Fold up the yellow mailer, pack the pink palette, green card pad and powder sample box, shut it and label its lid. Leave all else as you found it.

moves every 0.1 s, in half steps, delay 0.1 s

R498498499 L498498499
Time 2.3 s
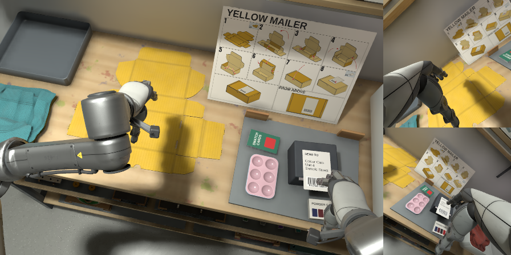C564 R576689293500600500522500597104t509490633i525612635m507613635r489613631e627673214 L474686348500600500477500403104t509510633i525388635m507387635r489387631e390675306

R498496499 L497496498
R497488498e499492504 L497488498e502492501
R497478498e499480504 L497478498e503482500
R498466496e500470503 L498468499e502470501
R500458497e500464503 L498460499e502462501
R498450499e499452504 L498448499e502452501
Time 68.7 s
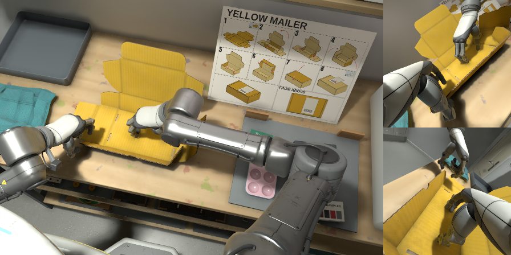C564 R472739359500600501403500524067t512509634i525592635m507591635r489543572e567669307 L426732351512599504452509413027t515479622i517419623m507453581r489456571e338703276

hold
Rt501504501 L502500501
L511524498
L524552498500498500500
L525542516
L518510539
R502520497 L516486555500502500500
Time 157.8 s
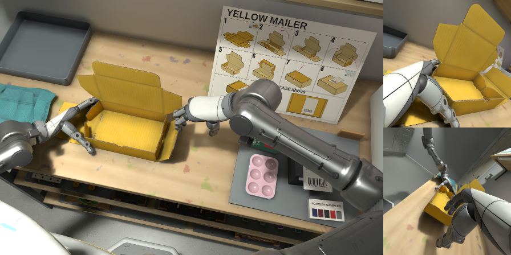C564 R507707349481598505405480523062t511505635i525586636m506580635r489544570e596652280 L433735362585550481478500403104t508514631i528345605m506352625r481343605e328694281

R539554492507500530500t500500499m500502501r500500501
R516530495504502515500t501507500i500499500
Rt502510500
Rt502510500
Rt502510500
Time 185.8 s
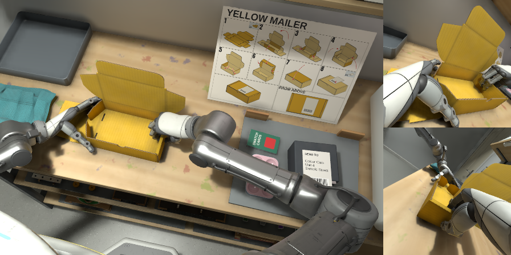C564 R482735356478597514410474536008t516537633i524559632m507562632r488548561e580676285 L433735362584550481477501403104t509510633i528345605m508352625r481343605e328693282

R503544500t504532486
Rt504532486
Rt504532486
R501544498t504531486 Lt501495502
Rt504531486 Lt501492502
Rt505537482i499491496m499489495 Lt501491502
R501542498t505540480i499490496m499488494 Lt501491502
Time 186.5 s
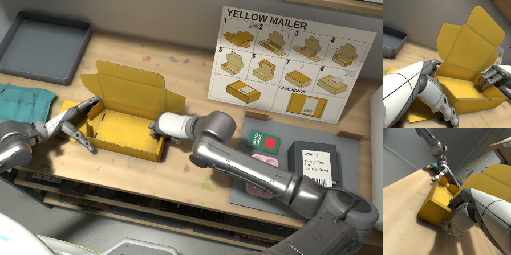C564 R482735356478596514410474535008t516537633i524559632m507562632r488548561e580676285 L433735362584550480477500403104t509509633i528345605m508351624r481343605e328693283

Rt505540479i499490495 Lm499507505
R503540500t505540479 Lm499508505
R504538498t505540479
Rt505540479
R504536498t505540479m499487493
Rt505540479
R504534498t505540479
Rt505540479
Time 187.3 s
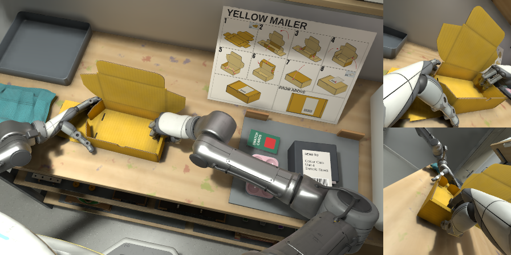C564 R482735356478597514410474535007t517538633i525560632m506562632r488548561e581676285 L433735362584550480477500403104t509509633i528345605m508351624r481343605e328693283

Rt505540479
Rt505540479
Rt505540479
R504532498t504536483i498492497m500489495
R504526498t503529488i499496498m500493497
R504518498t502522492i500499499m500496498
R504512498t501517494i500501500m500498499
R504504498t501514496i500502501m500499500
R502498497t501512497i500502501m500499500
R501494496t501510497m500500499
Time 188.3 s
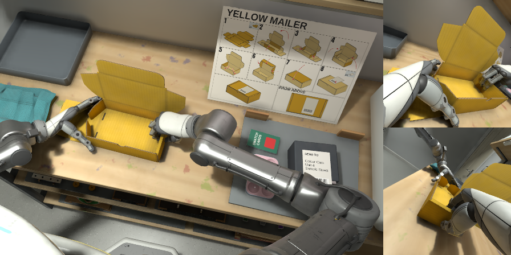C564 R483735356478597512410475536010t516537634i524563633m506564634r488548561e581675285 L433735362584550480477500403104t509508633i528345605m508351624r481343605e328693282

R500494497t501509497i500502500m500499499
Rt500508498i500502501
Rt500507498m500499500
Rt501508498i500500501m500498500
Rt501510497i500498500m500497499
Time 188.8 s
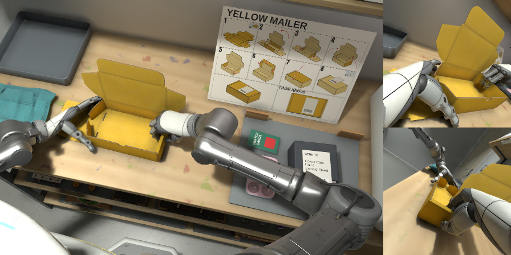C564 R483734356477597510411475537013t516537634i525565634m506566634r488547560e581674285 L433735362584550480477500403104t509508633i528345605m506351624r481343605e328693282

Rt502517494i500495498m500493497r501499501
Rt502522492i499493497m500491496
Rt502522492
R498498496t502521492r500500499
Rt502521492
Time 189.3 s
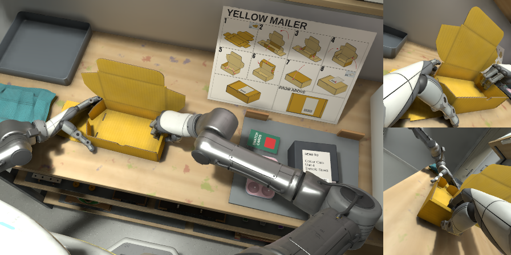C564 R483734356477597510411475537006t517539634i524560633m507562633r489546562e581674285 L433735362584550480477499403104t509508633i528345605m506351624r481343605e328693282

Rt502521492i500497499
Rt502521492
Rt502521492
Rt502521492
R498502499t502521492
R498506499t502521492
R500510497t502521492r500500499
R500514497t502521492
R498516499t502521492
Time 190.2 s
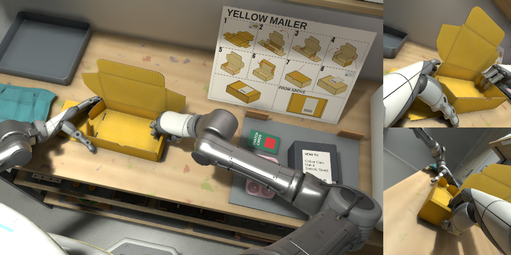C564 R483734355477597511411474537006t517539634i524560633m507562633r489547561e581674285 L433735362584550480477500403104t509508633i528345605m506351624r481343605e328693282

R498520499t502521492
R498524499t502521492
R500528500t502521492
R498532499t502521492
R498536499t502521492m499495498
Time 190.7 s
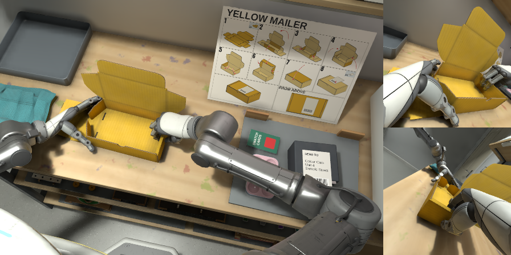C564 R483735355477596513411474536006t517539634i524560633m507562633r489547560e581675285 L433735362585550481477501403104t509507633i528345605m507350624r481343605e328693282

Rt502521492
Rt502521492
Rt502521492
Rt502521492
Rt502521492 Lt500503499m500493495
Rt502521492 Lt498513495m499490492
Rt502521492 Lt498521490m499489490
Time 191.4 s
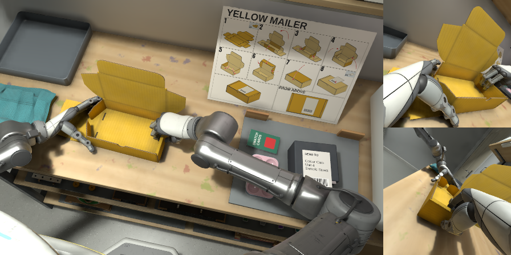C564 R483735356477596514411473536006t517540634i524560633m506562633r489548561e581676284 L433735362585550481477500403104t509511632i528345605m507344619r481343605e328693282

R501536498t502521492 Lt498514494m499491492
Rt502521492 Lt500501499i501500500m500499499
Rt502521492 Lt501494503m500504504
Rt502521492
Rt502521492 Lt500497502
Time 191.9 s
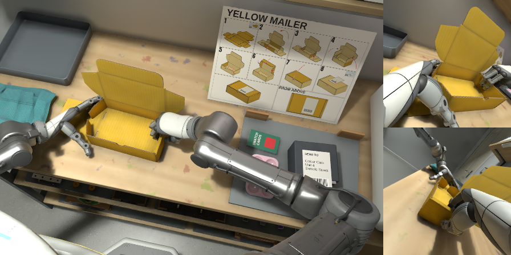C564 R483735356477596514411473536006t517540634i524561633m506562633r489548561e581676285 L433735362585550481478500403104t508520628i529345605m506341617r481343605e328694282

Rt502521492
Rt502521492
Rt502521492
Rt502521492
Rt502521492
Rt502521492
Rt502521492
Rt502521492
Rt502521492 L501502506
Rt502521492 Li500500501
Rt502521492
Rt502521492 Lt500503498i500501500
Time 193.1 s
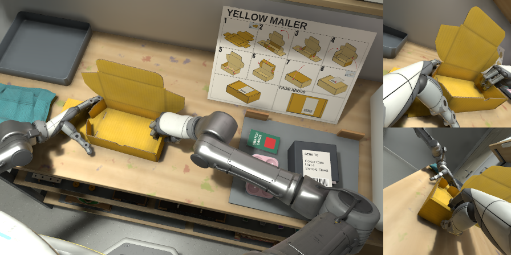C564 R483735356477596514411473536006t517540634i524561633m506562633r489548561e581676285 L433735362585550481478500403104t508519629i529345605m506341617r481343605e329694282

Rt502521492 Lt499505498i500499498m499500500
Rt502520492 Li500500499
R502538497t502519493
R502540497t502519493
R502542497t502519493m500495498 Lt500501499
R504546495t502518493
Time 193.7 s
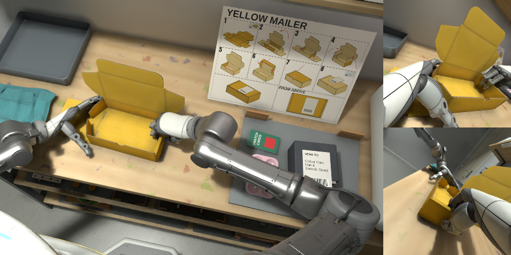C564 R483735356477596514411473536006t517540634i524561633m506562633r489548561e581676284 L433735362585550481478500403104t507524627i529345604m505341617r481343605e329693282

R504548495t502518493 Lt500501500
R504550495t502518493 Lt500501500
R502552494t502518494i500497500
Rt502518494
Rt502518494
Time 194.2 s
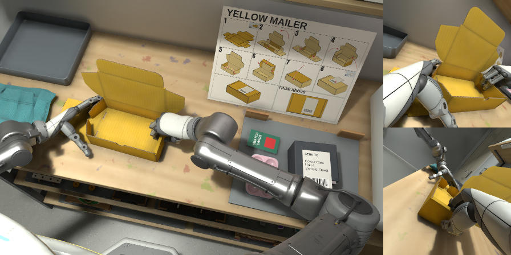C564 R483735356476596515411472535006t517540633i525561633m507562633r489548561e581676284 L433735362585550481478500403104t507525627i529345605m505341617r481343605e329693282

R502552494t502518494
Rt502518494
Rt502518494
R502550494t501511496i499498499m500497499
R502542494t500502500i500499500m500499500r500499500
R502534494t500499500i500501500m500501500r500500501
R504526495487502500500r500500501
R502518497t500500499i500501500m500501500r500500501
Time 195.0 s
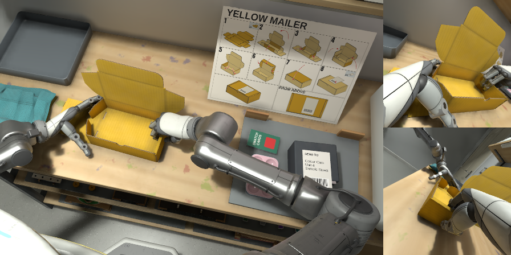C564 R483735356476596514411473536009t517538634i525562634m507564634r489548561e581676284 L433735362585550481478500403104t507525627i529345605m505341617r481343605e329694282

R502510497490504500500i500501500
R502504497t500500499r501500500
R501502498m500500499r500500499
R501498498t500500501i500499500r500500499
hold
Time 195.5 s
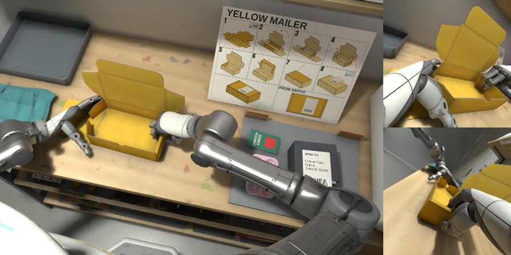C564 R483734356477597511411474539011t516537633i525563634m507565634r489548561e581676284 L433735363585550481478500403104t507525627i529345605m505341617r481343605e328694282

R501498496t500501500
R501496496m500498500
Rt500502499i500498499r500500501
L500500497
Rt501504499
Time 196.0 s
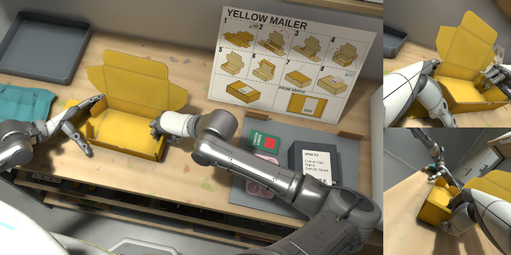C564 R483734355477597510412474539012t516536634i525563634m507565634r489548562e581675284 L433735363585550481478500403104t507525627i529345604m505341617r481343605e328693282

Rm499498499
Rt501504499i499498499
Rt500503500i500502501m500501501r500495509
R500502497t500506499i500501501m500499501r500496507
R502506497t500509498i500499500m500497500r500498502
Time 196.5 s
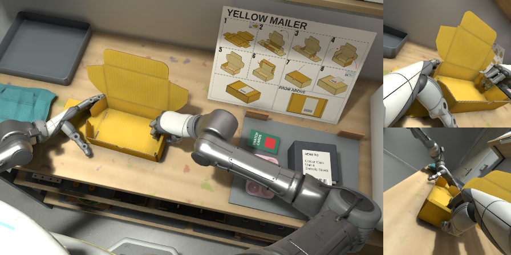C564 R483734355477597510412474539013t516536634i525564635m507566635r489545567e581675284 L433736362585550481478500403104t507525627i529345604m505341617r481343605e328693282

R502508497t500508497m500496498r500500497
R502510497t500509497i500496499m500495498r500500497
R501514496t500508498r500501497
R501516496t500508498
R501518496t500508498i499500500r500501497
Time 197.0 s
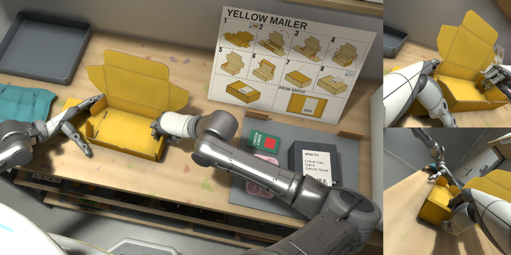C564 R483734355477597511411474538008t517538634i525561634m507563634r489546565e581675284 L433735362585550481478500403104t507525627i529345604m505341617r481343605e328693282

R501520496t500508497
Rt501509498i500499500r500501497
Rt501508498i500499500r500500498 Lr499501501
Rt501508498
Rt501508498 Lr499501502
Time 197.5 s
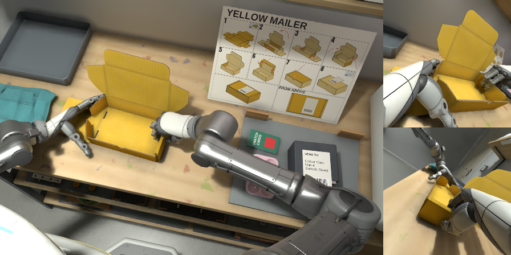C564 R483735355477597512411474538007t517538634i525561634m507563634r489549563e581676284 L433736362585550481478500403104t507525627i529345604m505341617r481343605e328693282

R501520496t501513496i500498499m500497499 Lr499501501
R501522496t502518494i499495498m500494498
R502524494t502518494 Lr498496495
R504528495t502518494 Lr499496495
R504530495t502518494 Lr499496495
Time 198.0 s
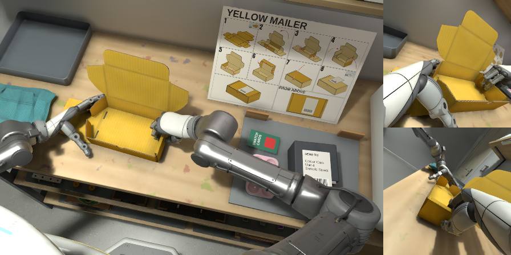C564 R483735355477597512411474538006t517539634i524560634m507562634r488549563e581676284 L433735362585550481478500403104t507525627i529345604m505341617r480342604e328693282

R502532494t502518494 Lr499496495
R502534494t502518494
R502538494t502518494 Lr499497495
Rt501517494 Lr500500499
R502538494t501517494 Lr501503503
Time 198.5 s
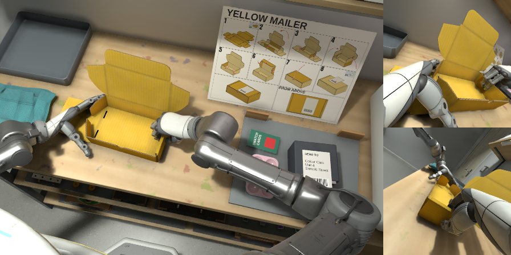C564 R483735355477596513411474537005t517540634i524560634m507562634r489549563e581676284 L433735362585550481478500403104t507525627i529345604m505341617r480339599e328693282

Rt501517494 Lr501508510
Rt501517494 Lr501508509
Rt501517494 Lr500506508
Rt501515495m499496498r500499499 Lr499505506
R502532494493502500500t500506498i500498499m500498499r500499500 Lr498503504
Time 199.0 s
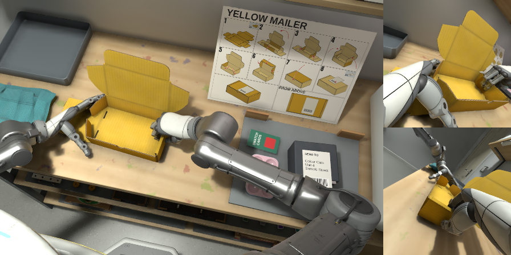C564 R483735355477596513411474537005t517540633i524560634m507562634r488550564e581676284 L433735362585550481478500403104t507525627i529345604m505341617r482346608e328693282

R501524496491502498500t500499500i500501500m501500500r500499500 Lr497501501
R501514496490500497500m501500500r500499500 Lr497498497
R501506496491500496500t500499500i500501500m500501500 Lr498497495
R501502496494500495500 Lr500497495
R501498496494500495500 Lr501497497
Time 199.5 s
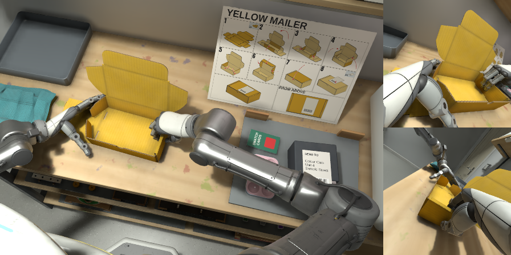C564 R483735355481598510410478538010t516537634i525562634m508564634r488549564e581675285 L433736363585550481478500403104t507525627i529345604m505341617r479344605e328694282

R501496496 Lr502499500
R500496497497498498500r500501500 Lr501501502
R500494497497498498500
R500494497498498496500i499498499m499498499
Rt501503499
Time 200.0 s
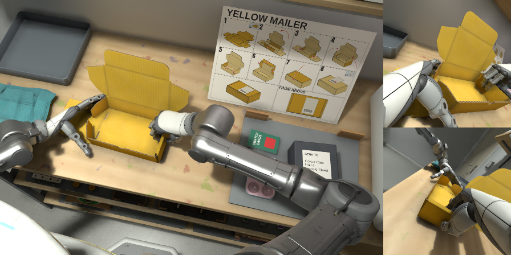C564 R483734355483598507409482537012t516536634i525563634m508565634r488550564e581674288 L433735363585550481478500403104t507525627i529345604m505341617r481343605e328693282

hold
hold
Rt501504499
hold
L506498505500508500500
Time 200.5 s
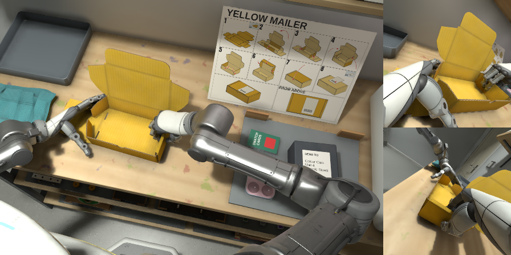C564 R483734355484599507409483537010t516537634i524562634m507564634r488550564e581673288 L433736362585550481478500403104t507525627i529345604m505341617r481343605e328693282

Ri500498500 L509498512500514500500
Rm501498499 L512498511502512501500
Rt501504499 L512500504
R500498497 L512498497
Ri500499499 Li500500501
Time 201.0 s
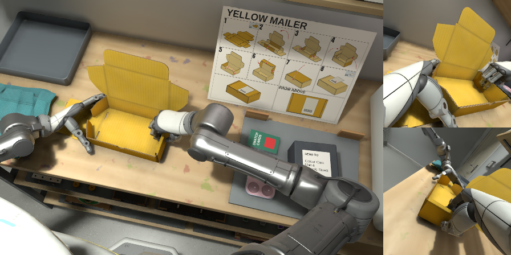C564 R483734355484599507409483537010t516537634i524561634m508563634r488550564e581673288 L436736364583550475471500404104t507525627i528345604m505341617r481343605e327689291

Rt501505499 L502498497i501502503
L501500498500500500500i501504505
Rm499499500 Li502505505
Rt501506499 Lt501489505i503504505m500508506
Li503503503
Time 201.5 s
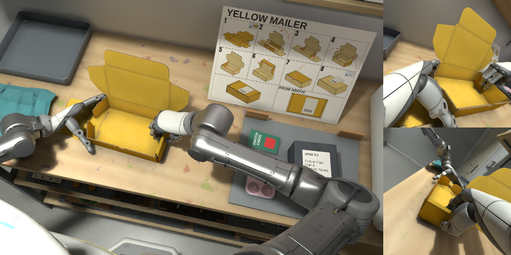C564 R483734355484599507409483537011t516536634i524562633m507563634r488550564e581673288 L436735365583550475472500404104t507523628i529346606m505344619r481343605e327690291

Rt501507498i501499500 Li503502502
Rt502508498 Lt501492503i502498497
Ri500499500 Lt501490504i500497496m500501501
Rt502509498 Lt501489504i497497495
Rt502509497 Li497499498m501502502
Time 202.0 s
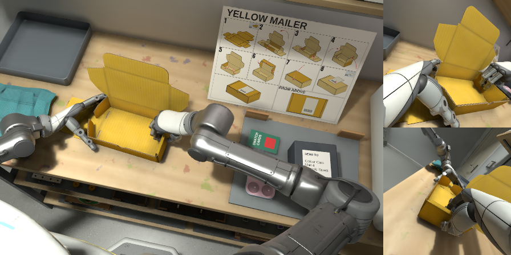C564 R484734355485599507409483537011t516536634i525562634m507563634r488550564e581673288 L436736364583550475471500404104t509511633i530344603m505348622r481343605e327689291

Rt502509497m500499499 Lt501496501i499500501m501504503
Rt502510497 Lt500502499i500501502m502506504
hold
hold
hold
Rt501505499i500503501m500502501r501494508
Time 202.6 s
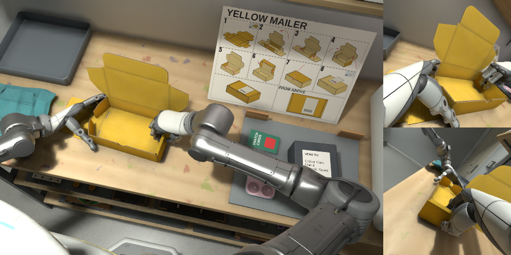C564 R484734355485599507409483537010t516537634i525562634m507563634r488550564e581673288 L436736364583550475471500404104t508515631i529345604m505350623r481343605e327689291

R498498499500502500500t501513496i500498499m499497499r501494506
R500498497498502499500t503525491i499492497m499491496r500496501
R500500497498502499500t504533486i498486495m499486494r500500497
Rt504531485i498490496m499490495
R498498499500502500500t503531485i498490496m499489495r500501497
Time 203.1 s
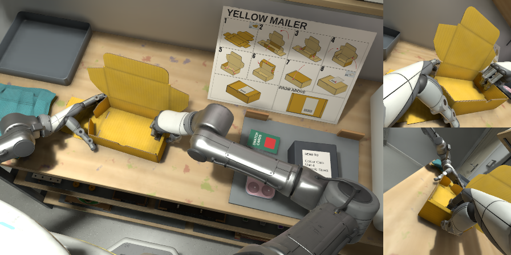C564 R484734355486599506409484538004t517539634i525559633m506561633r489545567e580674288 L436736364583550475471500404104t508515631i529345604m505350623r481343605e327689291

R498502499500502497500t503531486r500501497
R498508499t503530486
R498510499t503530486r500501497
R498514499498500499500t503531486 Lt499504499i500501501m500501501
R498520499t503530486r500501497 Lt499509497
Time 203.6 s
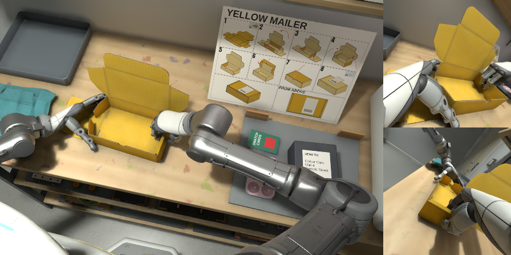C564 R484734355487599506409486539004t517540633i524559633m506561633r489546562e580674288 L436735364583550475471500404104t508514631i529345604m505349623r481343605e327689291

R498524499t502530486 Lt499510496m501503502
R500528500t503531486 Lt500499500m502505503
R501532498t503531486 Lt501494503i501500501m503506504
Rt503531486 Lt501493503i501501502m504508505
R499500502500500500500t503530486 L502500501500500500500i500501501m504508506
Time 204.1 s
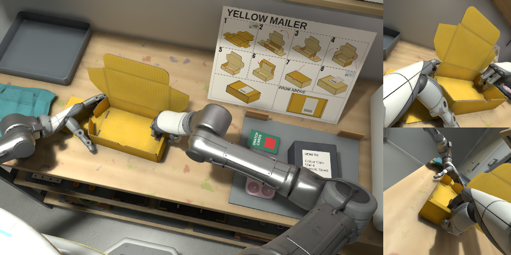C564 R484735355488599507408486538004t517540633i524559633m506560632r489548561e580674289 L436735364583550475471500404104t508518630i529345604m505349622r481343605e328690291

R499500502t503530486 Li500499498m503509506
Rt503530487 L501498498i500499498m501507506
Rt503530487 Lt500498501i500500499m498503503
Rt503530487 Lt501496501i500501501m497501501
R498508496499502502500t503530486 L503498492t501495502m496499499
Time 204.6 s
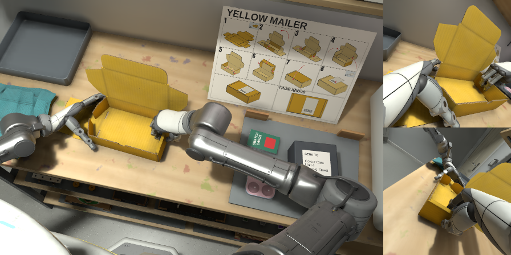C564 R484734356488599507408486537004t517540633i524559633m506561633r489547560e580674289 L436736365583550476472500404104t508516631i529345604m506352626r481343605e328690290

R498522496496504502500t503530486m500488494 L504498491m497498497
R496536495495504504500t503530486 L506498489497502500500t501496501m499498496
R498540493t503530486m500489495 Lm502499498
R498542493t503531486 L502502497500502500500t500502499i500502503m505502501
R496542495t503530486 L503502500500502500500t499507497i500504505m506505505
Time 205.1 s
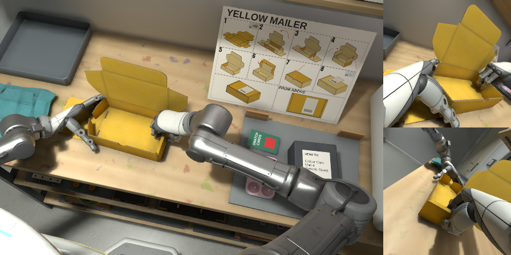C564 R484735356487599508409485538004t517540633i524559633m506561633r489548560e579674289 L436735363583550475471500404104t508513631i529344602m504347620r481343605e327690290

Rt503530486
Rt503530486 Li500503503m500505505
Rt503530486 Li500503503m499506506
R498538493t503530486 L497500500i500502503m499507506
R499532494t503531486 L483496510i501503504m500510507
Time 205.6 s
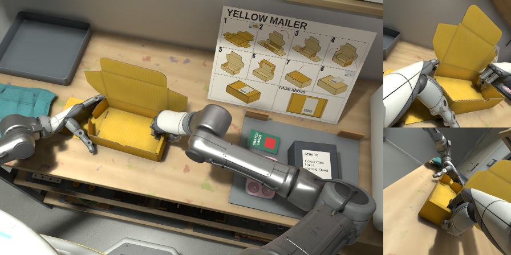C564 R484735356487599508409485538004t517540633i524559633m506561633r489548560e579675289 L436735363583550476472500404104t508520629i528346605m504347622r481343605e327690291

R499522494t503530487 L464490518i502503504m501510507
R499514494t503530487 L438484523i501500500m502507504
R499510494t503530487 L422478524503504502500i500498497m502500499e452414537
R502508494t503529487 L431470518512516507500i499497497m500495496
R508508493t503529487 L453460510523530510500i499498498m499494496
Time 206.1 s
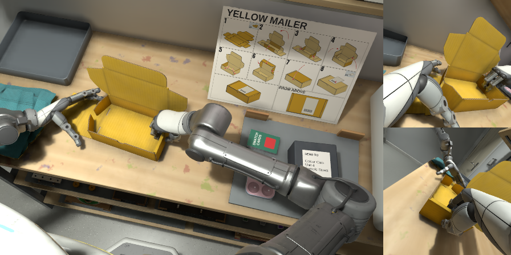C564 R484735356487599506409486539004t517541633i524560634m506561633r489547560e579674289 L424733368583550475470501404104t508520629i530347607m506357628r481343605e319676298

R522508491497498500500t503529487 L466456505529540512500m499496497
R534510491497496500500t503528487i498487495m499487494 L473454502534546515500i500498497
R543510490497494500500t503527487 L476456502535548516500m500499499
R544510491497494500500t503527487 L476456502536548515500
R544510491497494500500t503527487 L477458500535548514500i501496495
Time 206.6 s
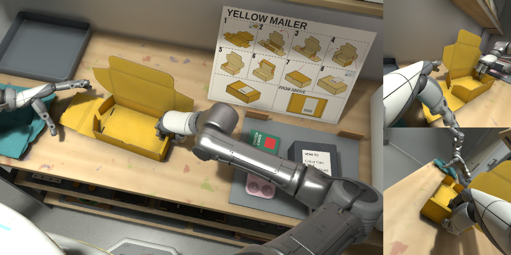C564 R489735355487599506408485536004t517542633i524562634m506562634r489547560e583670288 L414723370565567465440518422104t508520629i529345606m506351624r481343605e317671299

R539512492497494500500t503527488 L480462500535546516500
R525516494t503527488i498485494 L487470500535546516500
R514520495t502526488 L496480499535546516500i500500499e512482541
Rt502526488 L506494499534548515500i500501501e518490543
Rt503527487i499486495m500487494 L516506499535548516500i499502503
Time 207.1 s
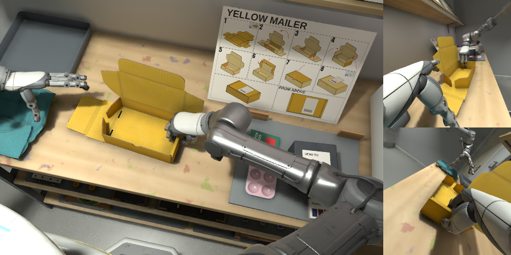C564 R495735354486599505407485532004t517543633i524562634m506562634r489547560e587664287 L408715370538587469410527466104t508520629i529343601m506350623r481343605e319666309

Rt503527487 L527518498535546516500i499502503
Rt503527487 L535526496535546516500
R506520495t503527487 L538532496536546515500i501500500
Rt503527487 L534530495530540513500i501500500
Rt503527487 L520516497518522509500
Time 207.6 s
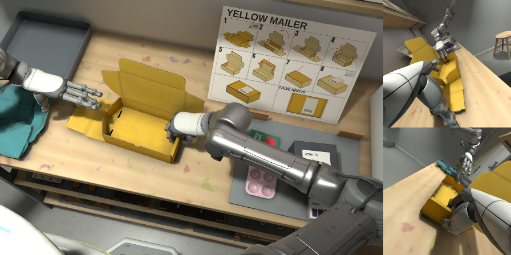C564 R495735354486599506407485532004t517543633i526562635m506563634r489547560e587665287 L413721370517597486402519509104t508520629i529344604m506350623r481343605e325668317

Rt503527487 Li500500499
Rt503527487 Li499500500
R506520495t503527487 L501500498i499500500
Rt503527487
Rt503527487 Li500501501
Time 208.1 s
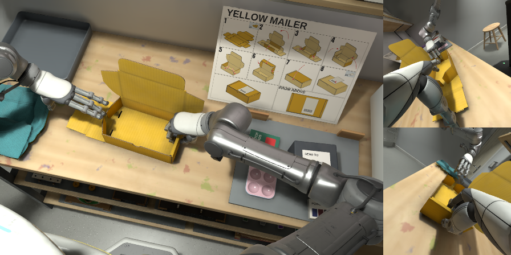C564 R495735354486599506407485532004t517543633i526562635m506563634r489547560e587665287 L415724370512599492403514520104t508520629i529344604m506350623r481343605e327669319

Rt503527487 L505498496
Rt503527487
Rt503527487
Rt503527487
Rt503527487
Rt503527487
Rt503527487 Li499502502m500502501
Rt503527487 Lt500498501i495512512m499529512r501512511
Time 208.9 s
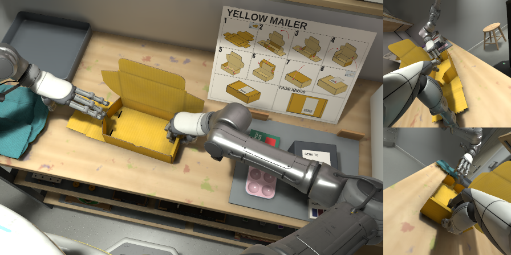C564 R495735354486599506407485532004t517543633i526562635m506563634r489547560e587665287 L416724370512599492403514520104t508520629i529345605m506351623r481343605e327669319

Rt503527487 Lt501494503i491522519m499576503r503554525
Rt503527487 Lt501492504i490530522m501592468r506598502
Rt503527487 Lt501493503i493529517m502562449r507593460
Rt503527487 Li497521510m502523462r506551444
Rt503527487 Lt500498501
